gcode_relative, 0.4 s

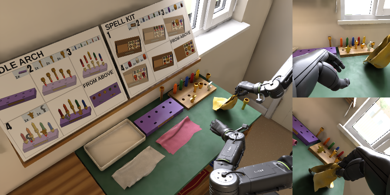R 489 -54 177, 32 2 -95, 94 7 32, 0, tips 12 37 104, 19 42 106, 3 41 107, -11 38 102, -24 40 92. L 442 123 106, 24 -63 -74, -97 -17 -17, 25, tips 12 -21 104, 18 -58 105, 3 -58 105, -11 -59 102, -24 -60 92. Base. Camera 120 905 1091, 53 -45 -72, -65 -76 0

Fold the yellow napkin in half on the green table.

T1 G91 G1 X11.9 Y4.3 Z32.5 A0.0 B-1.8 C-2.7 S0.0
T2 G91 G1 X1.3 Y1.8 Z5.7 A-8.3 B-0.2 C2.1 S29.2
T2 M100 (thumb) -0.1 1.8 0.0
T2 M100 (index) -0.2 -1.1 0.0
T2 M100 (middle) 0.0 -2.6 0.0
T2 M100 (ring) 0.0 -1.1 0.0
T2 M100 (little) -0.1 -1.7 0.0
